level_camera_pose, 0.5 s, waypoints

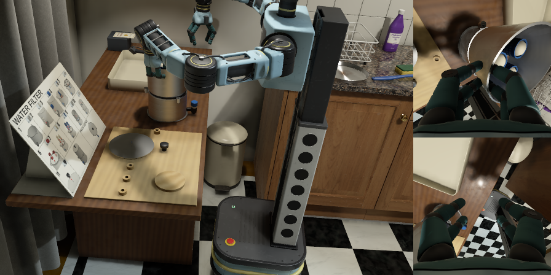R 20 640 1786, -1 100 0, 92 1 38, 55, tips 18 -36 131, 19 36 131, -19 36 131, -19 -36 131. L -132 658 1444, 15 87 47, 26 -49 83, 0, tips 18 7 130, 19 -5 130, -19 -5 130, -19 7 131. Base. Camera 1681, 4 54 84, 100 -7 0
R505660696499600500592501538055t500500500i500500500m500500500r500500500 L467664611515587547526451583000t500500500i500500500m500500500r500500500 B500500500

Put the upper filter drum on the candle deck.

R505660696499600500592501538056t500501500 L467666611515587547526451583000t501472480i498536471m498536471r499458460
